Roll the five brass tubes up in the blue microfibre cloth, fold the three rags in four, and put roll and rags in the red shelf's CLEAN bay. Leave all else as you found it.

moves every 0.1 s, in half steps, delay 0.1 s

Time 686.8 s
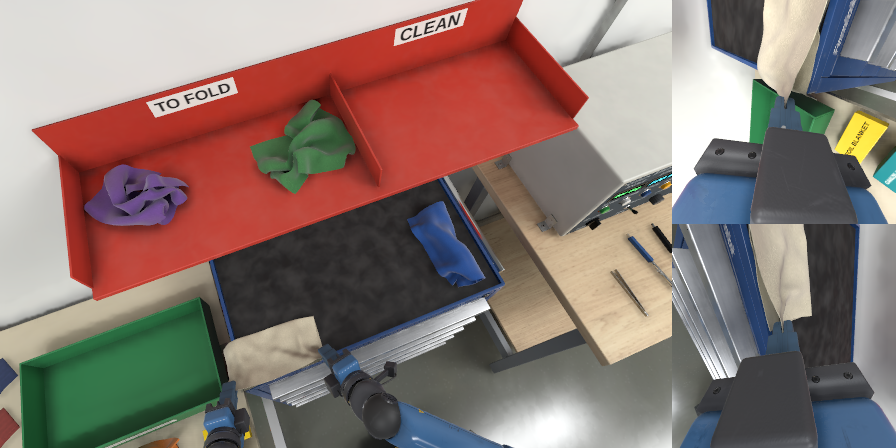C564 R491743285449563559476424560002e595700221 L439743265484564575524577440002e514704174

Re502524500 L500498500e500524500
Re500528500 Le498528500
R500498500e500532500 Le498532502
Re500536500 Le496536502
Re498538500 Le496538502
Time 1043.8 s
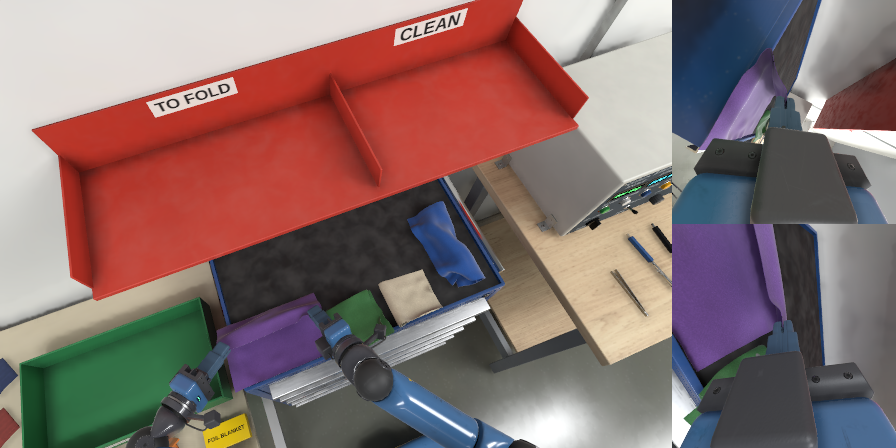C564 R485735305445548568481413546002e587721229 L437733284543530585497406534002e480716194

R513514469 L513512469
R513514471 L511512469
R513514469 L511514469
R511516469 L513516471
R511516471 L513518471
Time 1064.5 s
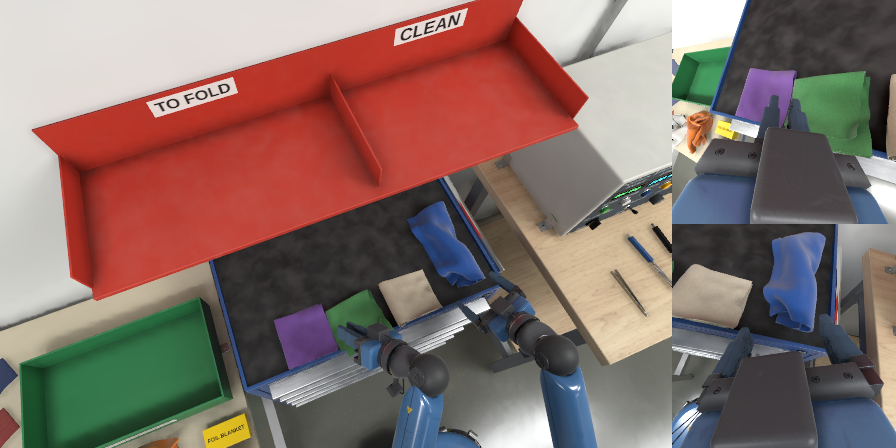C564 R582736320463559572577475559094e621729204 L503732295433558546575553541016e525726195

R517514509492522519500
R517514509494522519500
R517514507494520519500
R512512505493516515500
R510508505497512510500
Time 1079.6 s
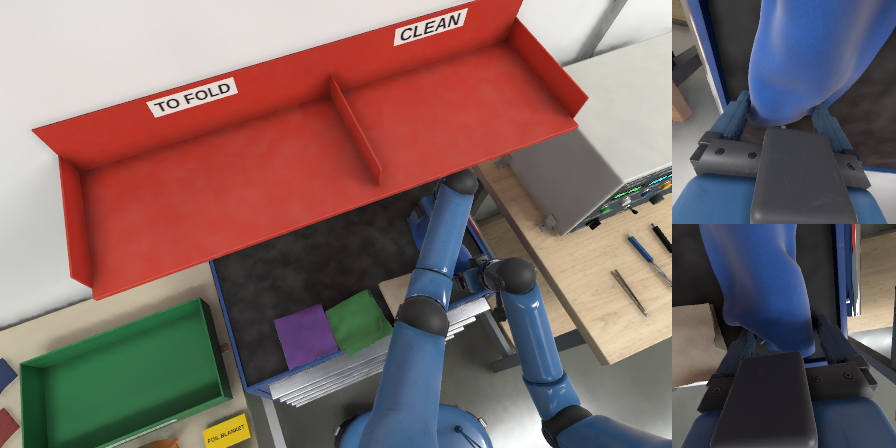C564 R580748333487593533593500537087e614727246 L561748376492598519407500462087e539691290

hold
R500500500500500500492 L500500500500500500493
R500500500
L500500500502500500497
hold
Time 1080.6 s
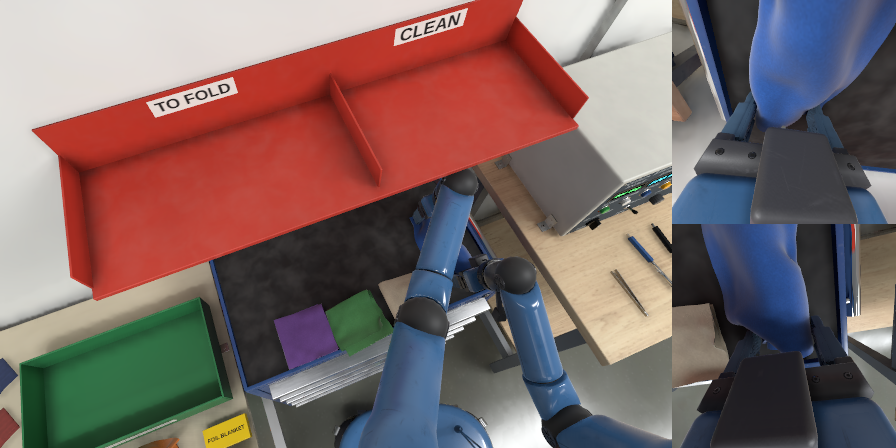C564 R580747333487593533593500537072e614727247 L561748376492598519407500462070e539692289

L500500500500500500493
hold
R500498500500500500493 L500500500500500498493
hold
R500500500500500500493 L500500500500500500500
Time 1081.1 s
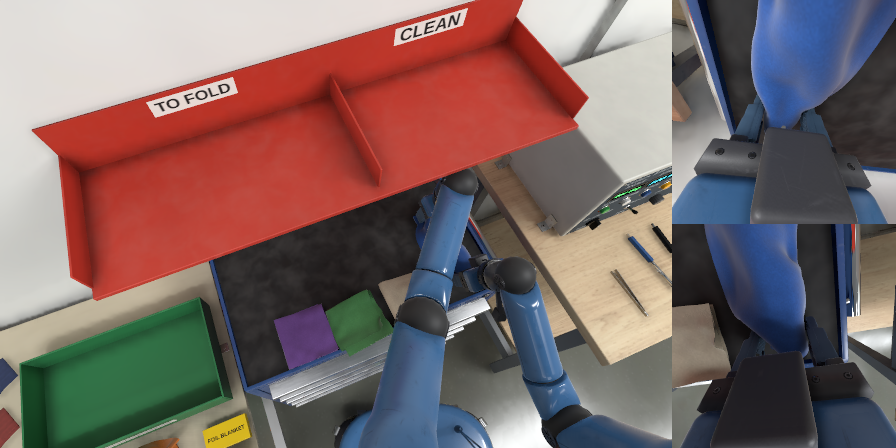C564 R580747333487593533593500537058e614727247 L561748376492598519407500462049e539691289

hold
R500500500500500500497
hold
hold
hold
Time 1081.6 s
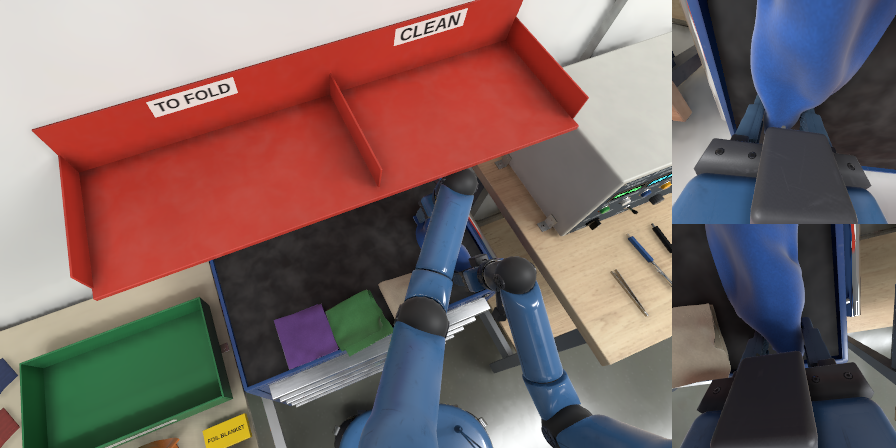C564 R580747333487593533593500537048e614727247 L561748376492598519407500462049e539691290

hold
hold
R500500500500500500493 L500500500500500500493
hold
hold
L500500500500500500493
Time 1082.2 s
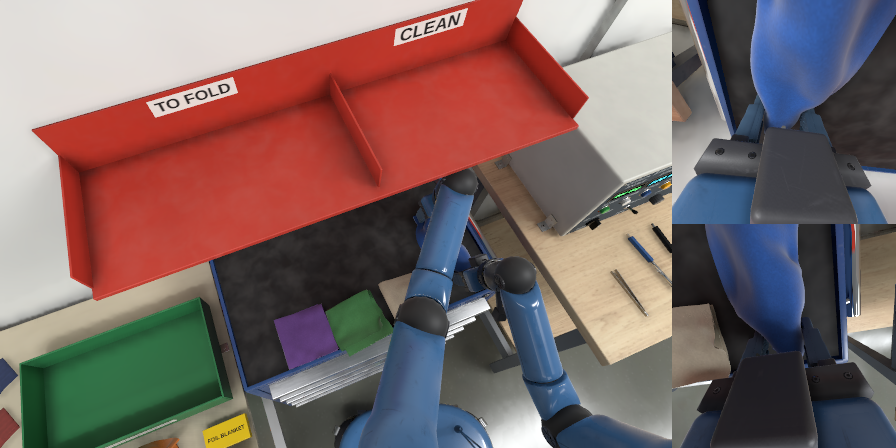C564 R580747333487593533593500537048e614727247 L561748376492598519407500462044e539691290

R500498498500500500493
L500500500500500500496
R500500500500500500497
hold
hold
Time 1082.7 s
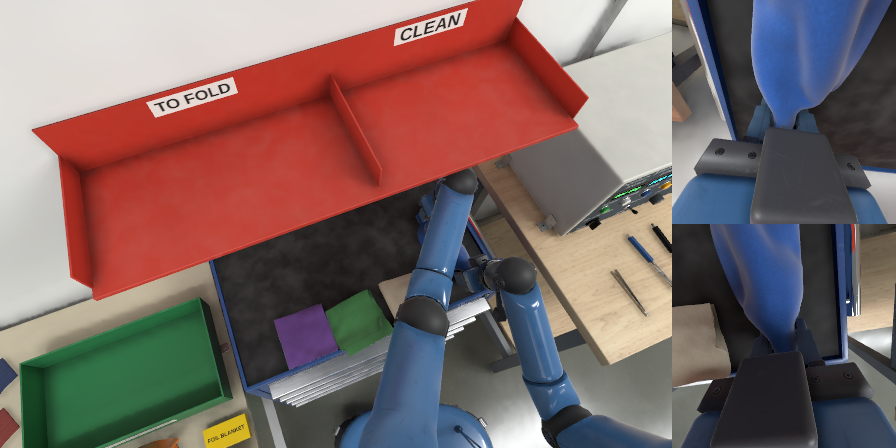C564 R579747333487593533593500537033e614727247 L561748376492598518407500462034e539691290

hold
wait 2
R500500500500500500490 L502500500502500500490
R500500500500500500490 L502500500502500500490
R500500500500500500490 L500500500500500500490
hold
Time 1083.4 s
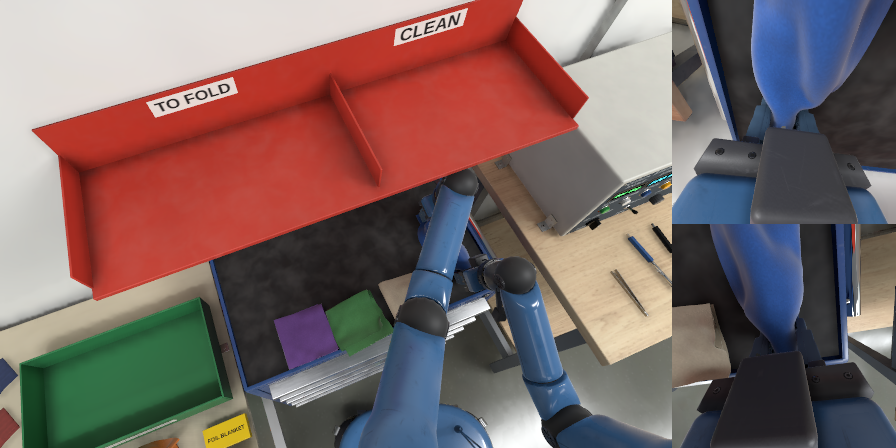C564 R579747333487593533593500537033e614727247 L561748376492598519407500462034e539692289

R500500500500500500490 L500502500500500500490
R500500500500500500490 L500502500500500500490
R500500500500500500490 L500500500500500500490
R500500500500500500490 L500500500500500500491
L500502500500500500492
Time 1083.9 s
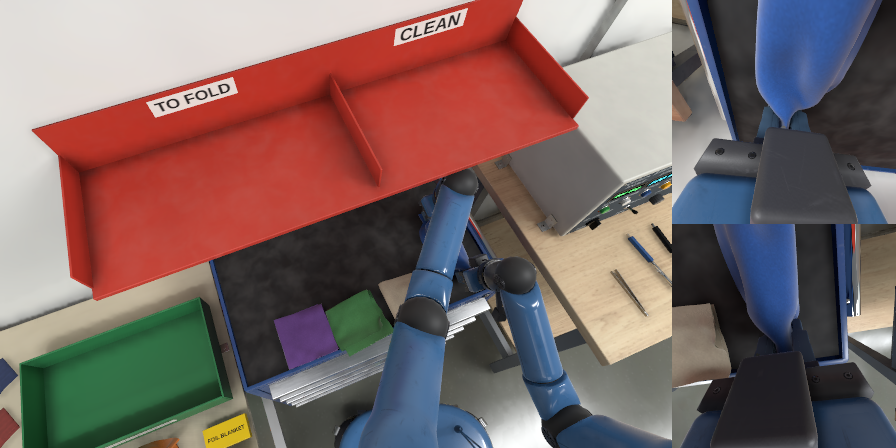C564 R579747333487593533593500537024e614727247 L561748376492598519407500462017e539691289

R500500500500500500490 L500502500500500500491
R500500500500500500492
R500500500500500500492
R500500500500500500492
R500502500500500500493
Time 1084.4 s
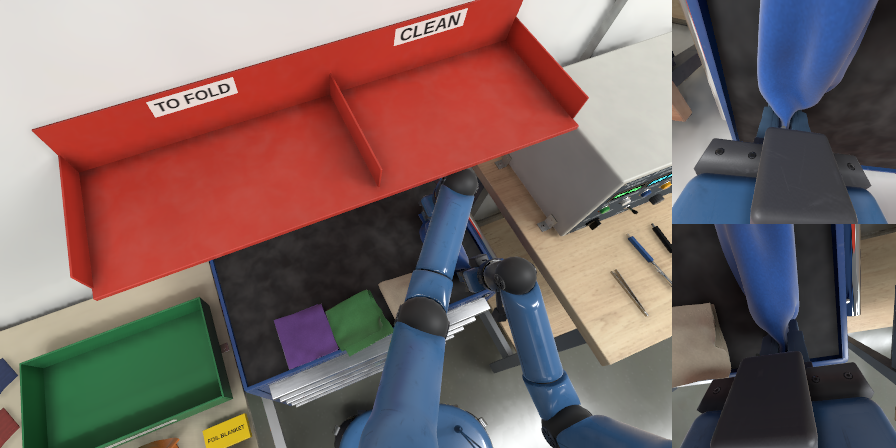C564 R579747333487593533593500537014e614727247 L561748376492598519407500463017e539691289

R500502502500500500493 L500500498500500500492
R500500502500500500493 L500502498500500500493
L500502500500500500493
hold
hold
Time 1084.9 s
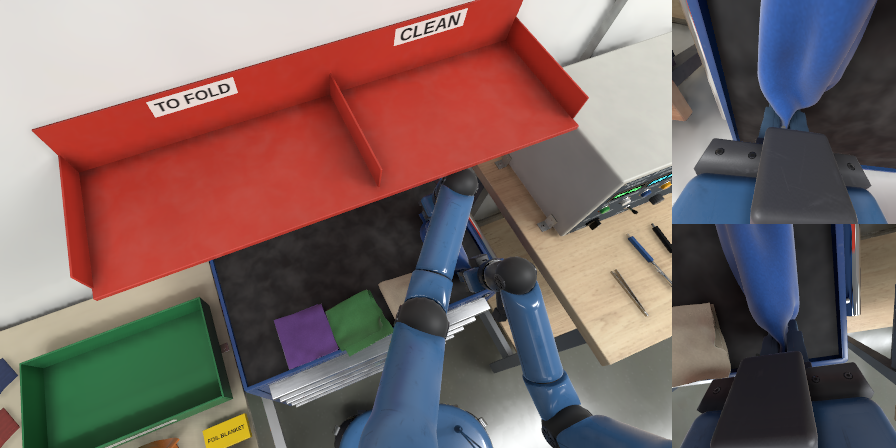C564 R580747333487593533593500537013e614727247 L561748376492598519407500463014e539692289

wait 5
R500498500 L502498498
R500494500 L502494498500498500500
R500490500502498502500 L502492496502498500500
R500486498 L502486496502498500500
R500486498 L502484496502498500500
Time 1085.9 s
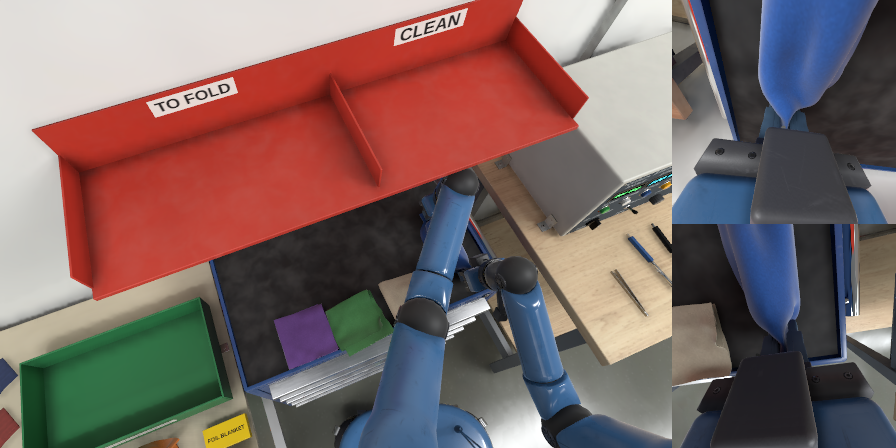C564 R580746333486593533593500538013e614727247 L561747376492598520408500462014e539693289

R500484498502498500500 L502484496504498502500
R500484498 L501484494
R500486498502498502500 L502484496502498500500
R500488500 L502486498502498500500
R500490500 L502490496
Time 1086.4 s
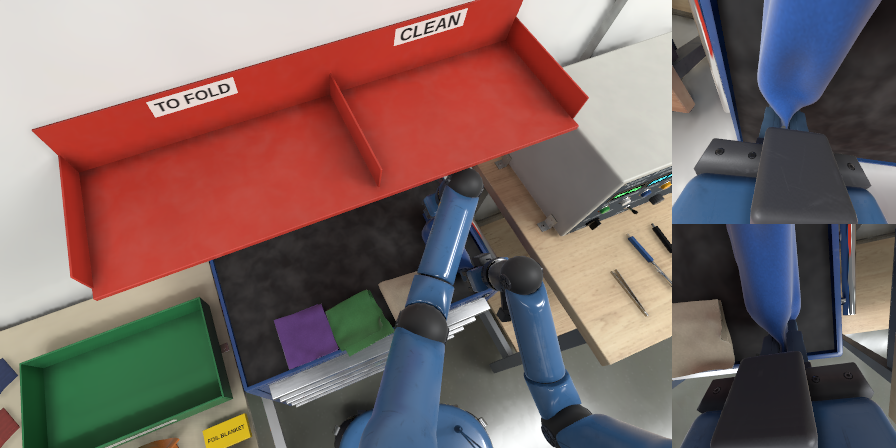C564 R580743332485593534592501539012e614727247 L561743375491597523408500460013e539694287

hold
L502496498500500500500
R498496502
hold
hold
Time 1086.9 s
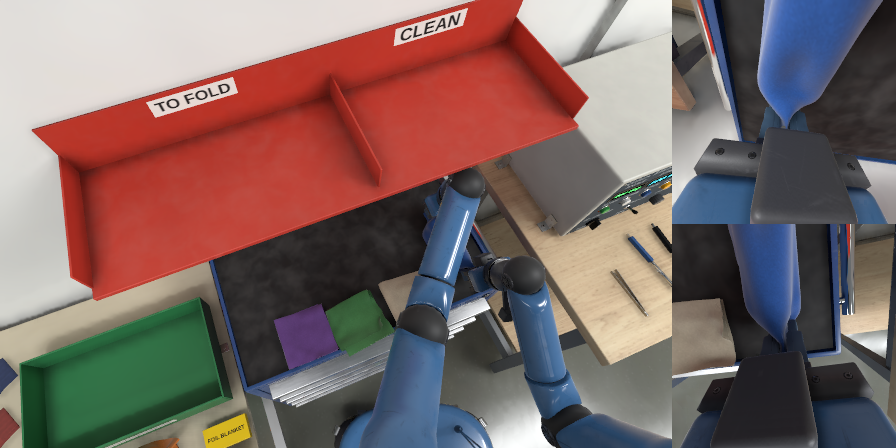C564 R580742332485593534592501539013e614726247 L561742375490597524408500460013e540695287

hold
hold
hold
hold
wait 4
R504498500502492498500 L495496492500494498500
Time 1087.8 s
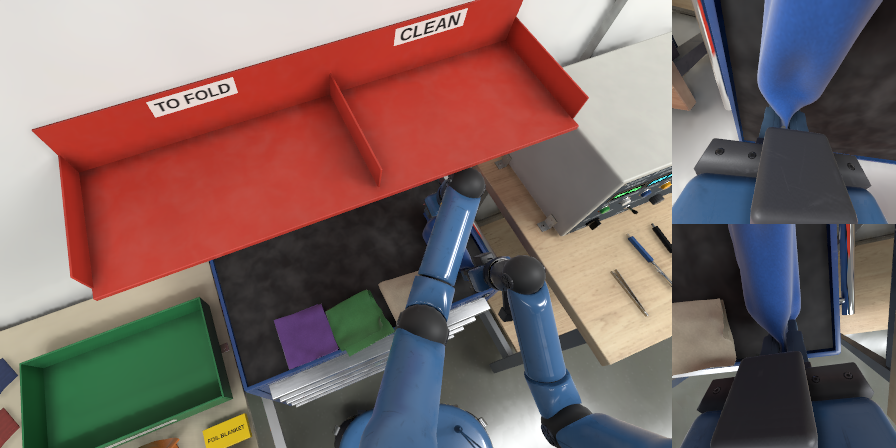C564 R580741332485593534592501539013e614726247 L561742375490597524408500460013e540695287

R508496499504486496500 L491494487502486496500
R514494499503480494500 L486494483501480494500
R518494500503476492500 L484494479501476494500
R518494500505474491500 L484494475501474492500
R516494501505472493500 L484494473503472492500
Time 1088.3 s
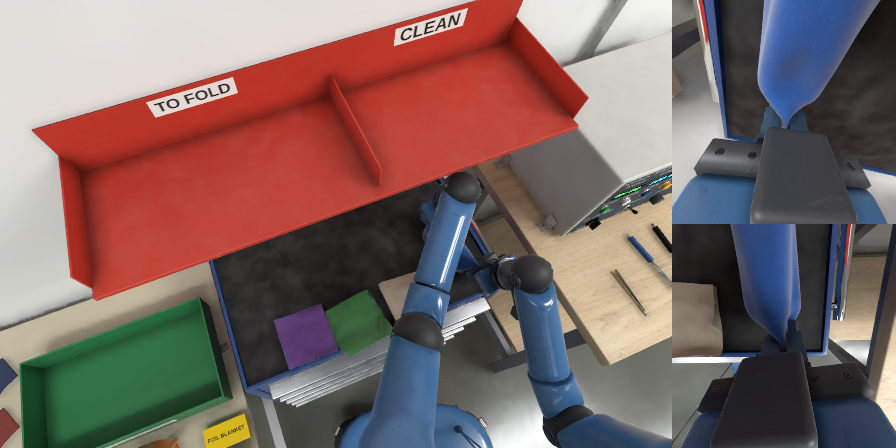C564 R584741332485593533584495554012e615727247 L558741371490597524416505446013e538699284

R516494501503472494500 L486494473503472494500
R518496502503474494500 L488496473503474494500
R516494505505474491500 L488494473503474492500
R515492507505472491500 L487494471503472492500
R513492509505472491500 L488492473503472490500
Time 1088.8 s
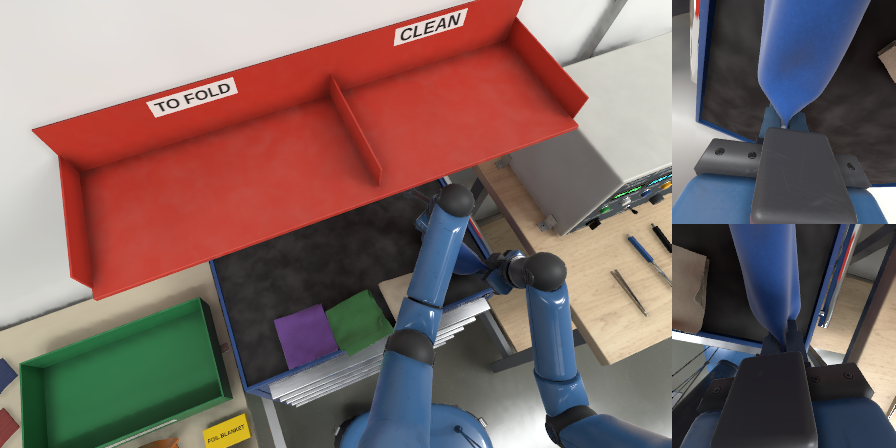C564 R589740332483593532567487573012e617727247 L554739364491596525432513427013e535706277

R511490509505474491500 L488490473503474490500
R509490509505474491500 L488488473503474490500
R509490509505472491500 L490488473505474488500
R509490511507472493500 L491490471505474488500
R509490511507474493500 L491490471505474490500
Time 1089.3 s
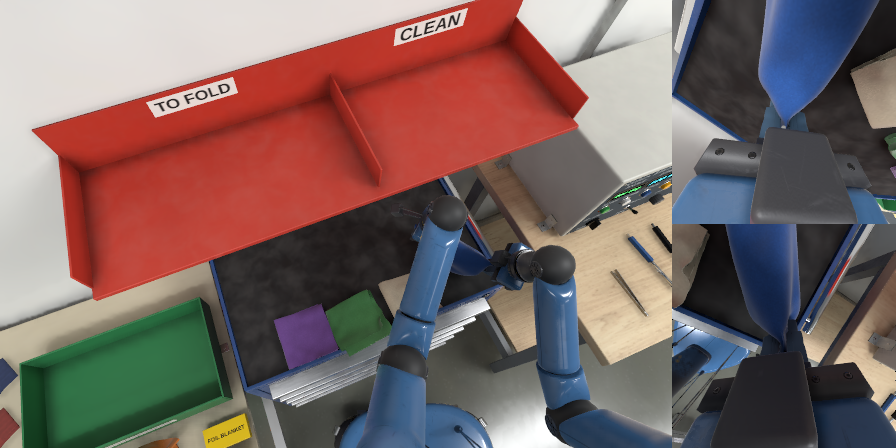C564 R592737335483593532546479586012e617726250 L550737357494596527454521414013e532711271

R507490511507474491500 L493490470505474491500
R505490514507472491500 L495490470507474491500
R505490514507472493500 L495488470507474489500
R503488512510474495500 L495488470507474489500
R503486514510474495500 L496488472507474491500
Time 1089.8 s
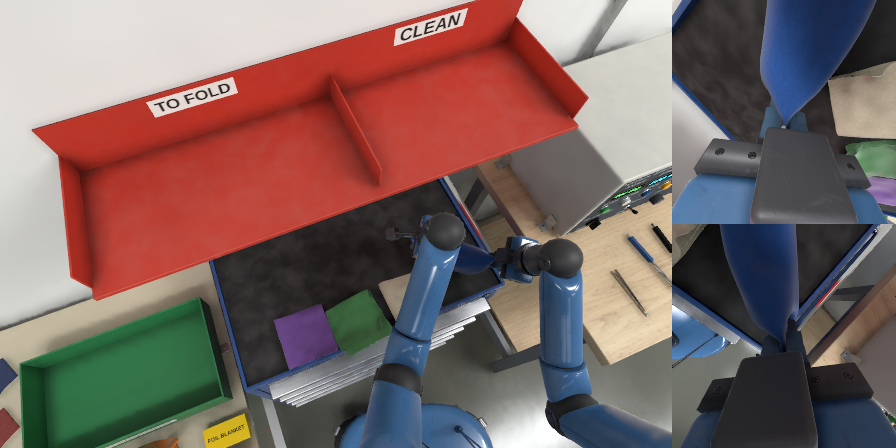C564 R594735338481592534522470593012e617725253 L548735348495595532478530407013e529716264

R503484516509474493500 L496484474509476491500
R502482518511474493500 L496482476511476491500
R500480518512476495500 L498480476511474493500
R500480518512476495500 L500478476511476493500
R498480520514474495500 L500480476511476493500
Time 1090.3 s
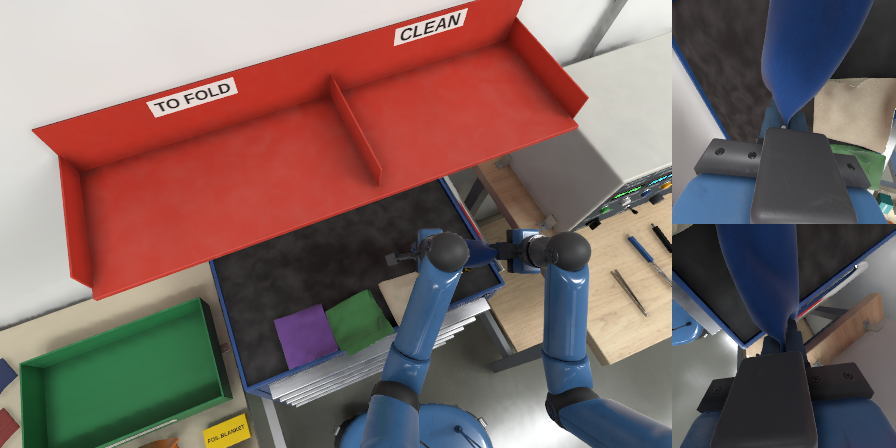C564 R594730343477590538498461592012e618724256 L548730342494592539502540408013e528720257

R496480520514474497500 L502480478511476493500
R496480518512476497500 L502480476512476495500
R496478518512476497500 L502480478514476497500
R494478519514476499500 L504480478514478497500
R493482515512480499500 L504482482510482497500
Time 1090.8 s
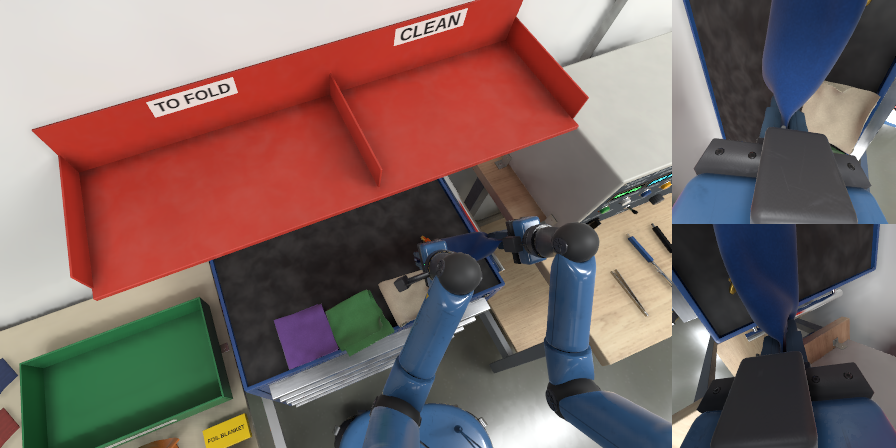C564 R593725349470586542475450583011e618723260 L548725335488587548524550417013e529723250

R495488510508486499500 L503486486508486497500
R497492506504492500500
L500498498
hold
hold
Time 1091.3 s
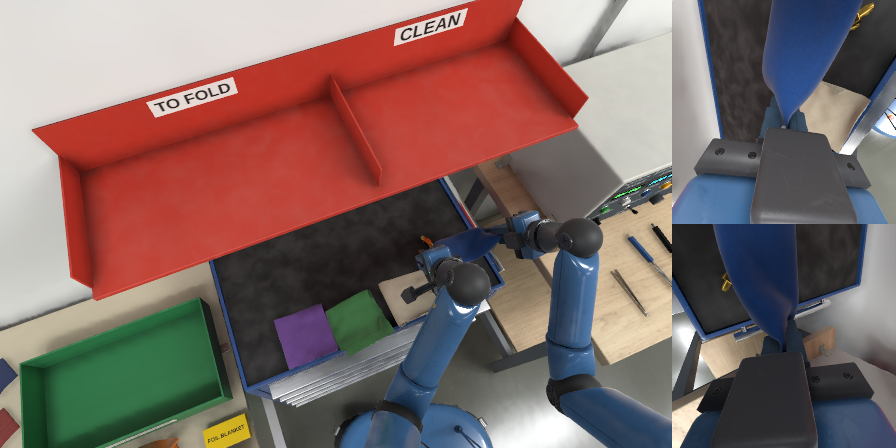C564 R592723351467584543468447578011e618722262 L549723333485585551532553421012e529724248

L500498498502498500500
hold
hold
L500500500
hold
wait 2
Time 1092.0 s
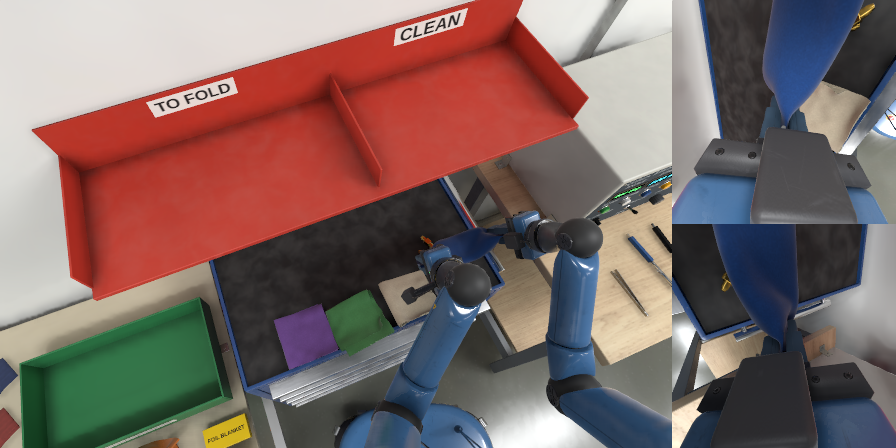C564 R592723351467584543468447578011e618722262 L549723333485585551532553422012e529724248

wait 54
B500500501
B500500503
B500500503
B500500503
B500500504
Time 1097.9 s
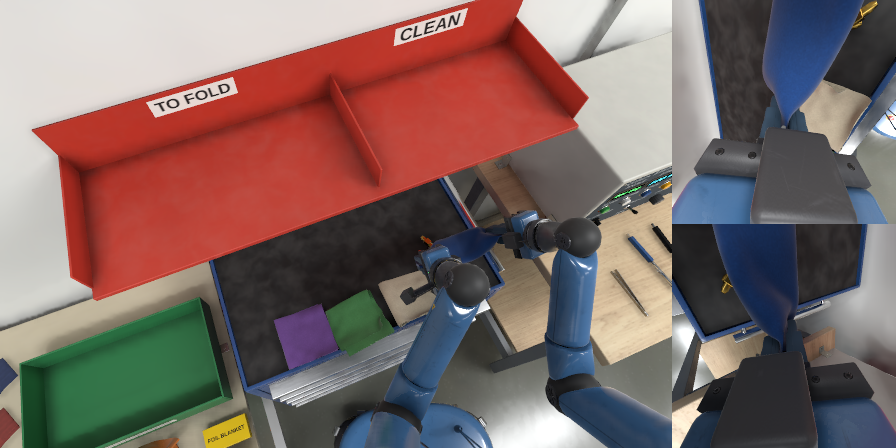C564 R591723351467584543467447578011e618722262 L548723333485585551533553422012e529724247

B500500505
B500500505
B500500505
B500500506
B500500506
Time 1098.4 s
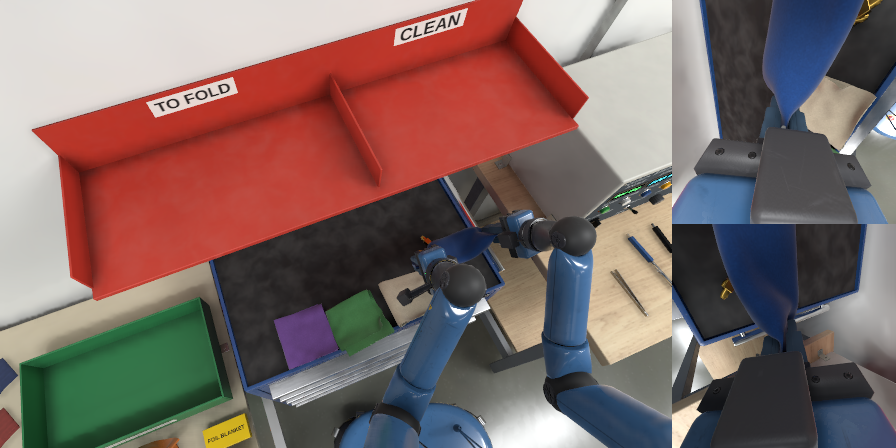C564 R589723351466584542466447577011e617722263 L546723332484585551534553422012e528724247

B500500507
B500500507
B500500507
B500500508
B500500509
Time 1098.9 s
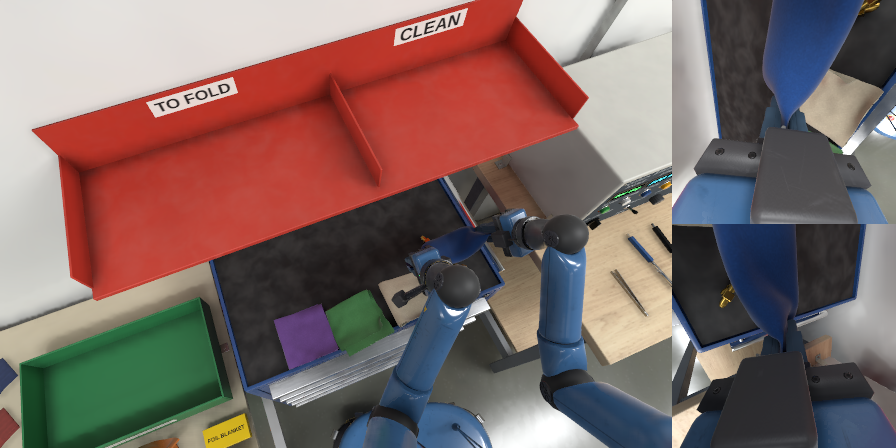C564 R585723352465584542464447577011e615722264 L542723331482584551536553423012e527724245

B500500508
B500500508
B500500509
B500500509
B500500508
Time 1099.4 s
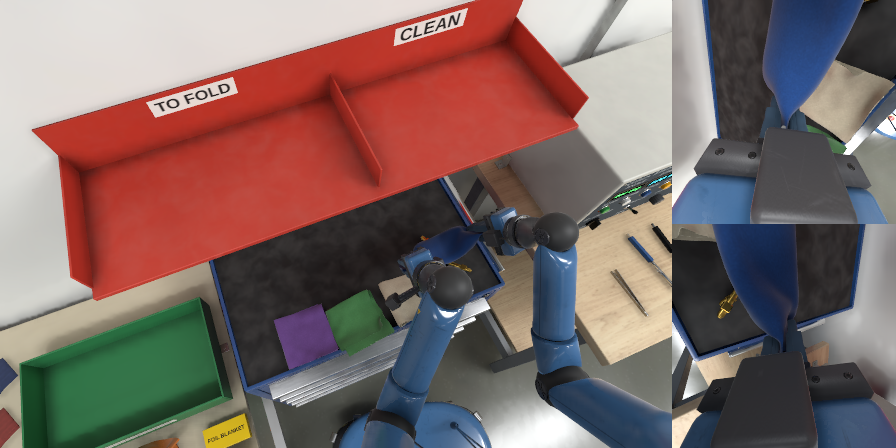C564 R580723352463584540461447575011e613722266 L538723330481584550538553425012e526724244

B500500509
B500500509
B500500508
B500500508
B500500508
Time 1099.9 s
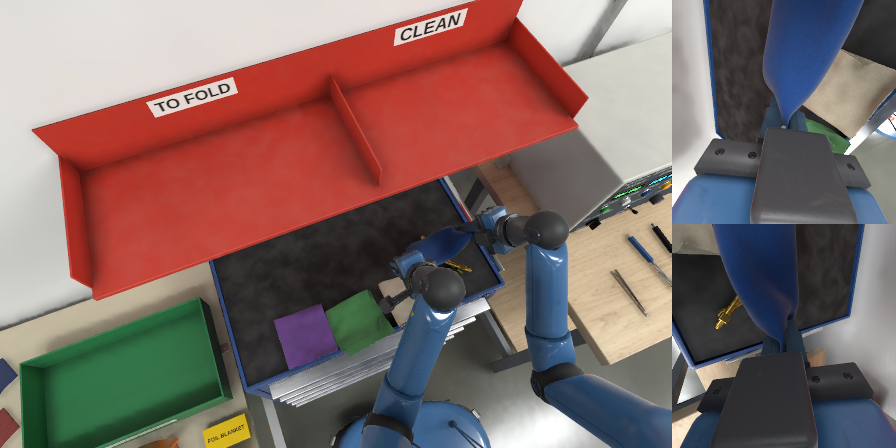C564 R575723352462584539459447574011e611722267 L534723329479584549541553426012e524724242

B500500508
B500500508
B500500508
B500500507
B500500506
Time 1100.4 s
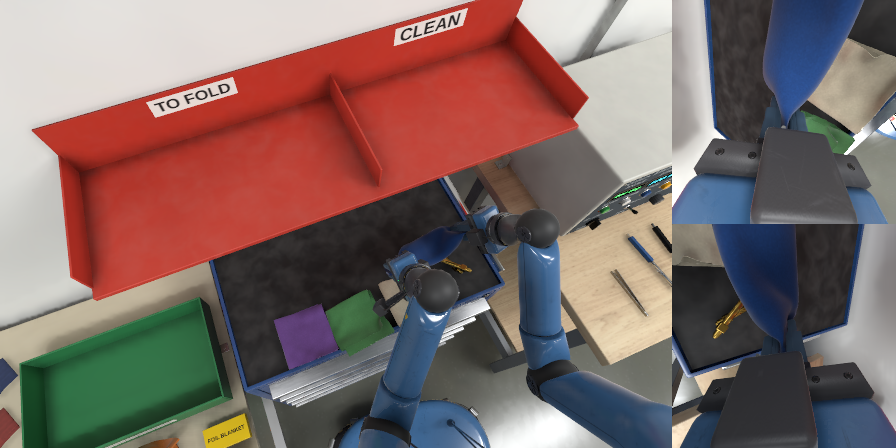C564 R570723352461584538457447573011e609722269 L530723328478584549543553427012e523724241

B500500506
B500500506
B500500505
B500500505
B500500504
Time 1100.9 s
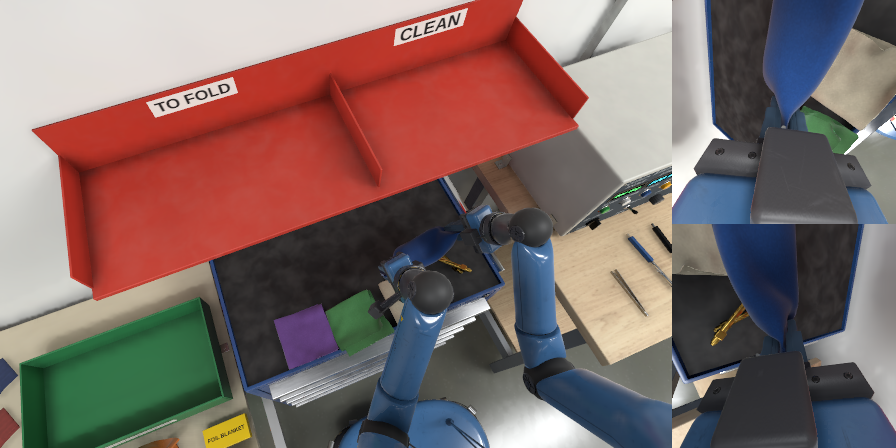C564 R567723352460584537455447572011e608722269 L527723327476584548545553428012e522724240

B500500503
B500500503
hold
B500500502
hold
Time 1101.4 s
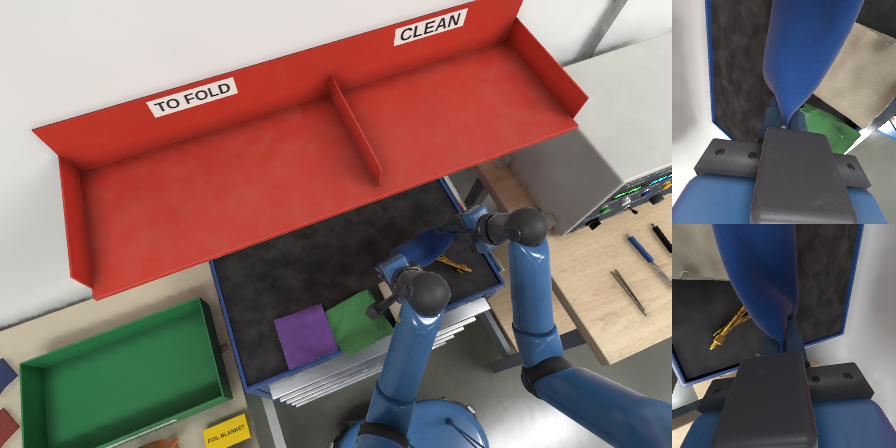C564 R565723352459584537454447571011e607722270 L525723327476584548546553429012e522724239

hold
hold
B500500502
B500500504
B500500505
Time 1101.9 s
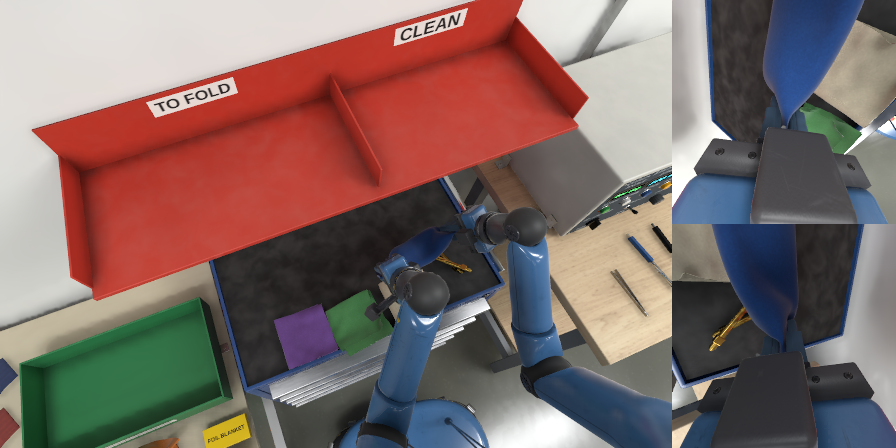C564 R564723352459584536454447571011e607722270 L525723326475584548546553429012e522724239

B500500506
B500500507
B500500507
B500500508
B500500508
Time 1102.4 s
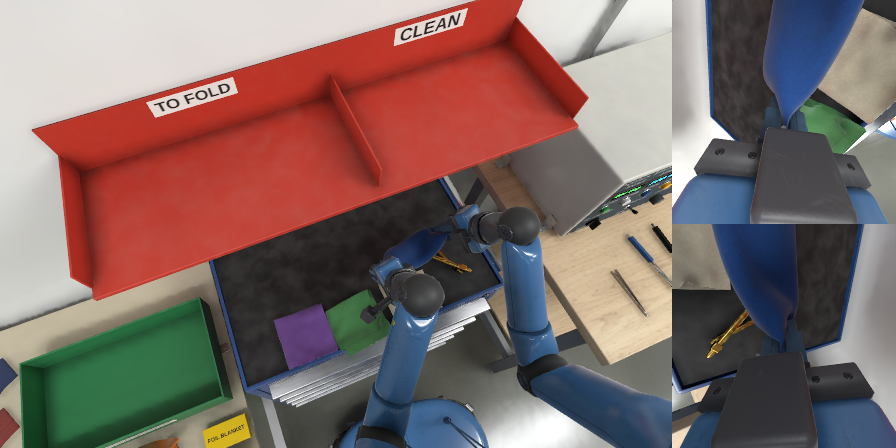C564 R560723352458584535452447570011e605722271 L521723325474584547548553430012e521724238

B500500508
B500500507
B500500506
B500500505
B500500504
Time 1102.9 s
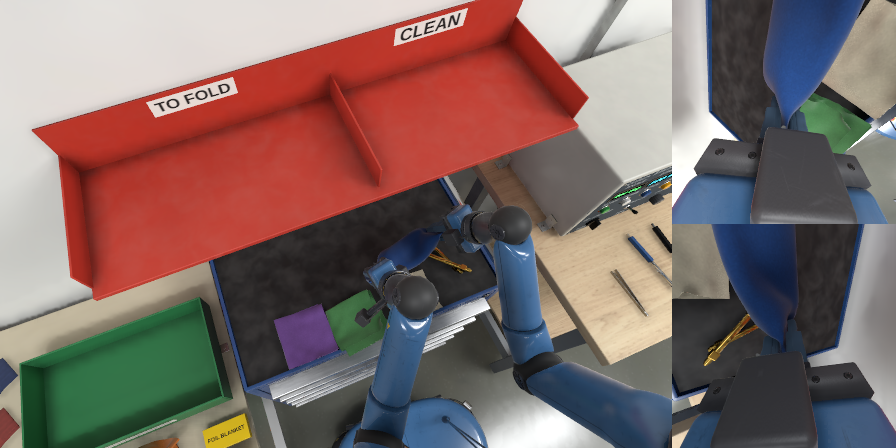C564 R556723352457584534450447568011e603722272 L518723324473584546550553432012e520724237

B500500503
hold
hold
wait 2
R496504500500502498500 L492504503498502498500
R490508501498506496500 L485508507498504496500
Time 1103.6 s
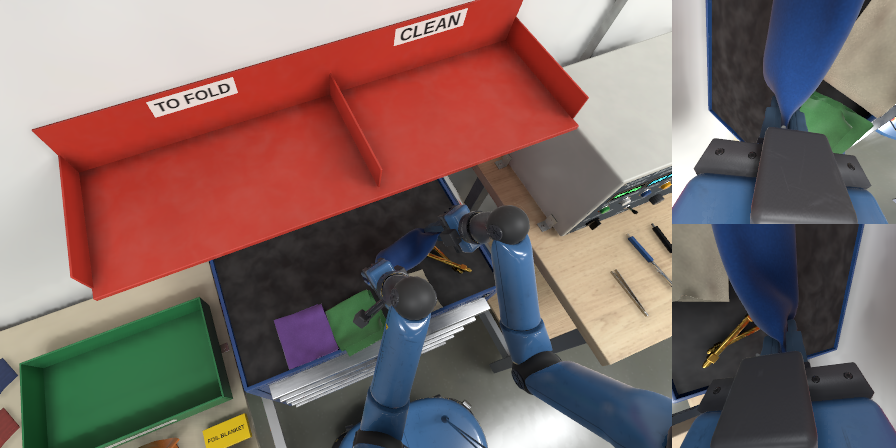C564 R555723352457584534449447568011e602722272 L517723323473584546550553432012e519724236

R482514500495508494500 L475514512496506496500
R480518500493510493500 L469518515494508497500
R478518502493510493500 L469518517493510495500
R478518502493512495500 L469518517493512495500
R480518500493512495500 L469518517491512495500
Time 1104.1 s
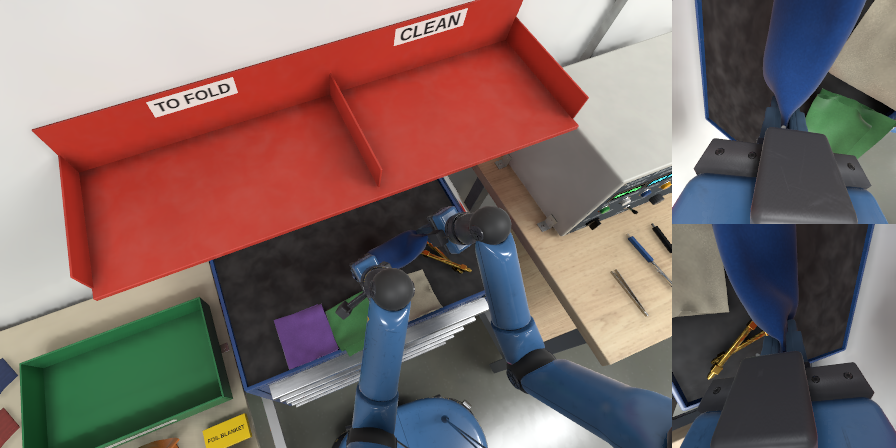C564 R550727352464587533453452574011e599721273 L510727327479588543547548426012e516723238

R480518500493512495500 L471518517491510495500
R480520502493512493500 L473518516492510497500
R482520502491510493500 L473520514491510495500
R484522501487508493500 L477522512489508493500
R486522503485508493500 L481522512485506493500
